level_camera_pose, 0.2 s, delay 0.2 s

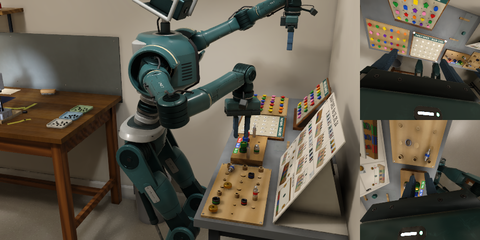R 201 533 1263, 0 100 -1, -100 0 -10, 24. L 455 312 1693, 0 100 0, -26 0 -97, 110. Base. Camera 655, 0 36 93, 100 1 0
R550633566500600499400500490024 L614578673500600500474500403110 B500500500

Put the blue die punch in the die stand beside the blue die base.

R546636561500600499402500521024
